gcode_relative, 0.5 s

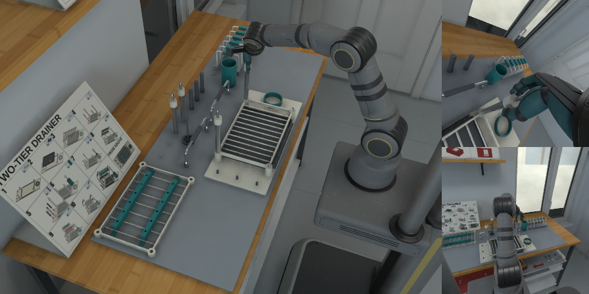R 521 -223 198, -1 1 -100, 37 -93 -2, 31, tips 13 17 105, 20 61 105, 5 61 105. Base. Camera 156 947 1141, 25 -63 -74, -93 -37 0

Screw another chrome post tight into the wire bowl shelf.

G91 G1 X-1.0 Y-0.1 Z-0.6 A0.1 B0.2 C41.1 S31.3
